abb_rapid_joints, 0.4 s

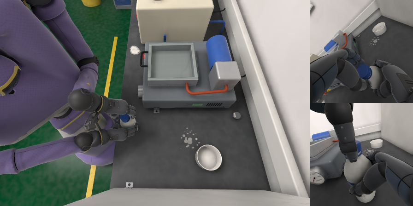R joints 49 -6 -99 53 -144 3 -96, 392 214 85, -31 72 -62, 91 41 1, 61, tips 17 2 106, 26 79 107, 7 79 107. L joints 7 3 -25 117 -35 -112 67, 390 216 171, 0 1 -100, -53 -85 -1, 47, tips 17 -9 105, 26 -71 107, 7 -71 107. Torso joints 481. Camera 645 173 754, -32 28 -90, 70 71 -3
T_ROB_R: MoveAbsJ [49.3,-6.2,-99.3,53.0,-143.6,3.3,-96.3], vmax, fine, tool0;
T_ROB_R: g_MoveTo 61.2;
T_ROB_R: Set_thumb [16.9,2.4,106.0];
T_ROB_R: Set_index [26.3,79.2,106.6];
T_ROB_R: Set_middle [7.2,79.2,106.6];
T_ROB_L: MoveAbsJ [7.2,3.1,-25.0,117.0,-34.9,-111.8,67.3], vmax, fine, tool0;
T_ROB_L: g_MoveTo 47.1;
T_ROB_L: Set_thumb [16.9,-8.8,105.3];
T_ROB_L: Set_index [26.3,-71.5,106.5];
T_ROB_L: Set_middle [7.2,-71.5,106.5];
Set_torso [481.4];

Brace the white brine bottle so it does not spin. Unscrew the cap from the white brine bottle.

T_ROB_R: MoveAbsJ [49.3,-6.1,-99.1,53.3,-143.6,3.5,-96.4], vmax, fine, tool0;
T_ROB_R: g_MoveTo 46.4;
T_ROB_R: Set_thumb [18.7,31.8,103.7];
T_ROB_R: Set_index [26.3,58.6,103.7];
T_ROB_R: Set_middle [7.2,67.6,105.8];
T_ROB_L: MoveAbsJ [3.2,16.1,-24.8,125.6,-14.8,-96.9,49.2], vmax, fine, tool0;
T_ROB_L: g_MoveTo 46.9;
T_ROB_L: Set_thumb [16.9,-9.0,105.4];
T_ROB_L: Set_index [26.3,-72.2,106.6];
T_ROB_L: Set_middle [7.2,-71.2,106.6];
